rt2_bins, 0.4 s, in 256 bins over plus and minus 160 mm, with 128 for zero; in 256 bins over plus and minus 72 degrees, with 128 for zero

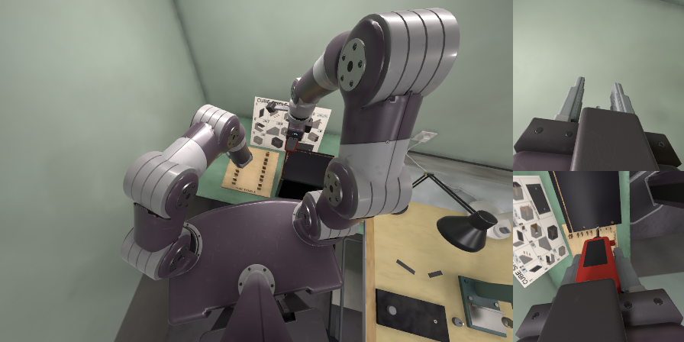R 351 -203 1275, 1 -1 -100, -92 39 -1, 46. L 524 99 1243, 85 52 0, 1 0 -100, 42. Base. Camera -1 -11 1847, 41 -7 -91, -18 -98 0

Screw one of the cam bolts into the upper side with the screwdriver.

0 128 128 127 128 128 128 157 128 128 128 128 128 128 140 128 128 128
